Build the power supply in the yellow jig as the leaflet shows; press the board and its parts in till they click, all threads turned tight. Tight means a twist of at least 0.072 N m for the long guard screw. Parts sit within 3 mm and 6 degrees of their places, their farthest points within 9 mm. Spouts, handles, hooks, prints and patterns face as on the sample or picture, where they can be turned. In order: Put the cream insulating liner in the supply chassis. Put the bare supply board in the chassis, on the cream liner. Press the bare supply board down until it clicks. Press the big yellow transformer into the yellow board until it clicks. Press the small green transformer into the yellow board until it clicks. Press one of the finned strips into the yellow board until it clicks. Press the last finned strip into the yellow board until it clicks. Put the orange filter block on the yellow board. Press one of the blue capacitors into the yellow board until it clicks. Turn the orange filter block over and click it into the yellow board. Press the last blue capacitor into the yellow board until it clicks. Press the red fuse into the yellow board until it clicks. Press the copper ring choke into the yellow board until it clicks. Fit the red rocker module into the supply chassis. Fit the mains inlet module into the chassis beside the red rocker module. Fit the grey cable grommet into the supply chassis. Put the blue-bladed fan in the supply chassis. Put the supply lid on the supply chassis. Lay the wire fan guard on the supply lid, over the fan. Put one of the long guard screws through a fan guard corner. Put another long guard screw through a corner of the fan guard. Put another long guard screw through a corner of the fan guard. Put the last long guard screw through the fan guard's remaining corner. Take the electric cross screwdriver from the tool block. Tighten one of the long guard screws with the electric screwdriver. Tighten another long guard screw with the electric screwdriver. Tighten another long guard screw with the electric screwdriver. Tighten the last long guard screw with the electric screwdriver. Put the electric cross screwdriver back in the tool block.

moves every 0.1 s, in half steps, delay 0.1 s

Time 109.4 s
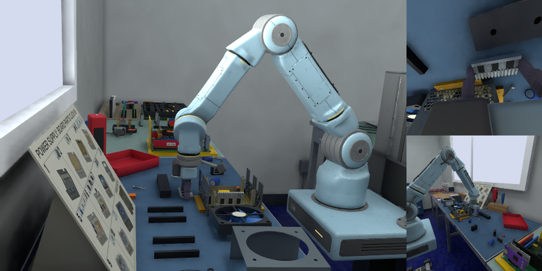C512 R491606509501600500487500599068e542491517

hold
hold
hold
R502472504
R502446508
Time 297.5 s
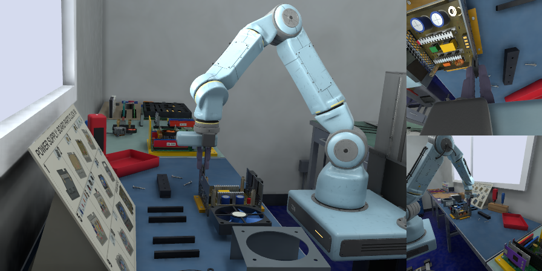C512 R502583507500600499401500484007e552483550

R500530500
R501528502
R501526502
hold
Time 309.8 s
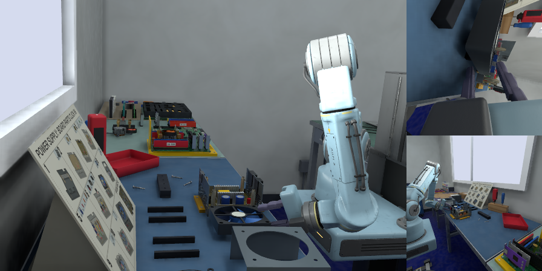C512 R539603469416538538459409498036e566505467

R515498504500500500500
hold
hold
hold
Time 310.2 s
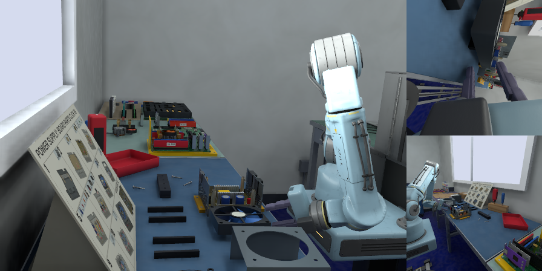C512 R543603470416538538458409498036e568505466

hold
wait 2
R500490500499500503500
R499482498
R499486498500502504500
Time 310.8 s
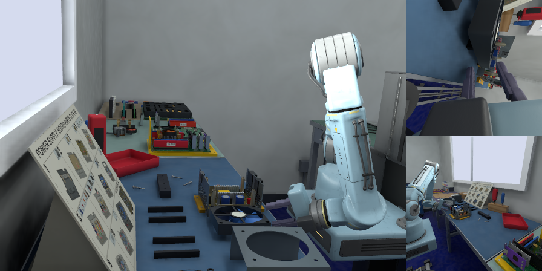C512 R542601469415537538459409498036e568504466

R498498501500502504500
R498510501500500504500
R498518501500500504500
R499514498499500503500
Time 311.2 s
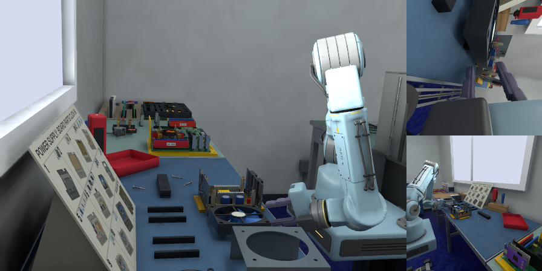C512 R542601470415535539462407499036e569505466

hold
hold
hold
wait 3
R488500499
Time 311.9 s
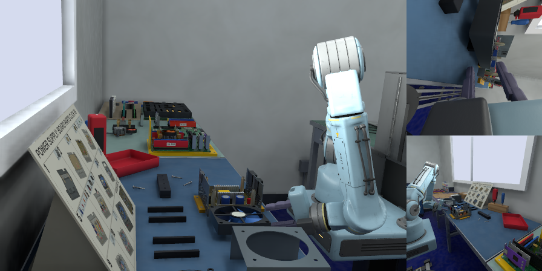C512 R542603469414534539463407499036e569507464

R476502496
R475502494
R482502495
R486500498
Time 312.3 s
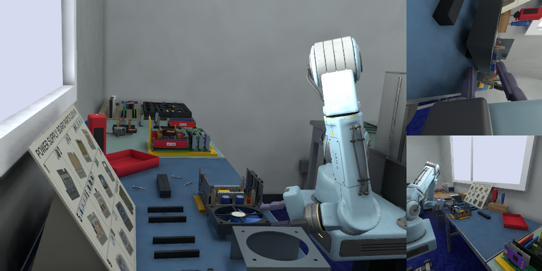C512 R539603469414534539463407499036e567507465

R486500498
hold
hold
R500500500500500500463
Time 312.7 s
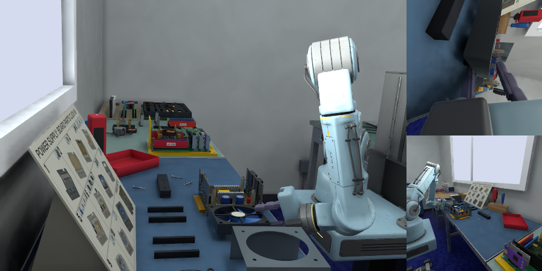C512 R536603468414534539463407499036e566507466

hold
hold
hold
hold
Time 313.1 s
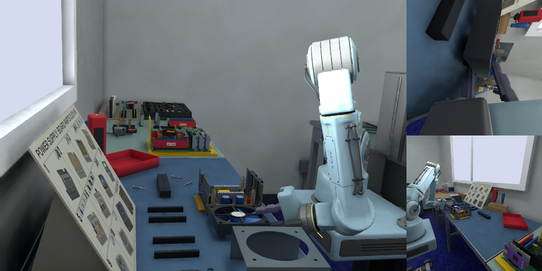C512 R536603468414534539463407499029e566507466

hold
hold
hold
R500500500
R500498500500500500510
